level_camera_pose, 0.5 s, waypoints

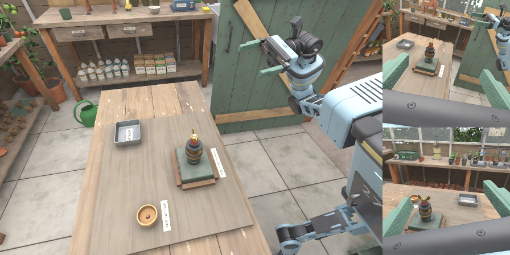R 188 268 555, -92 7 -38, -38 -25 89, 110. L 192 312 14, -29 7 95, 96 0 29, 110. Base. Camera 604, 0 71 70, 100 -1 0
R547567389408507462462475589110 L548578253471507595596500529110 B500500500

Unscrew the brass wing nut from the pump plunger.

L548578254471507595596500529110 B448455645
